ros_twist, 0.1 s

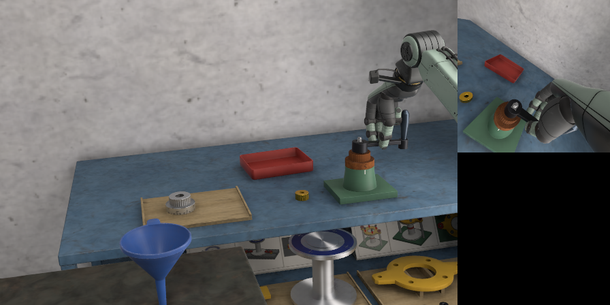R 517 119 127, 0 7 -100, 100 8 0, 12, tips 20 40 148, 31 71 150, 7 70 150, -13 49 72. Camera -846 583 584, 95 -7 -32, -10 -99 -6

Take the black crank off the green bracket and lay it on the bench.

twist: {linear: {x: 0.001, y: 0.000, z: 0.043}, angular: {x: 0.00, y: 0.00, z: 0.00}}
gripper: {position: 0.000}
thumb: {thumb_x: 0.000, thumb_y: 0.000, thumb_z: 0.000}
index: {index_x: 0.000, index_y: 0.000, index_z: 0.000}
middle: {middle_x: 0.000, middle_y: 0.000, middle_z: 0.000}
ring: {ring_x: 0.000, ring_y: 0.004, ring_z: -0.014}
